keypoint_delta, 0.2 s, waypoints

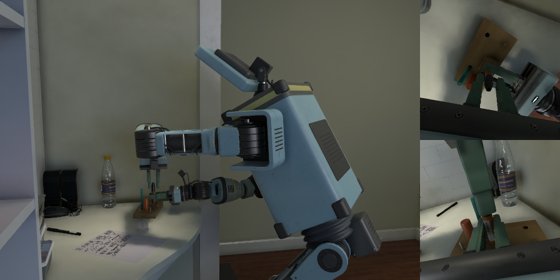R -242 438 1541, -99 9 -5, -5 0 100, 14. L -236 393 1543, 0 100 0, 97 0 25, 23. Base. Camera 506, 0 13 99, 100 0 0

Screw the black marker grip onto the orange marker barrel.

R500500500499500514500500487 L499482498500501500500500498
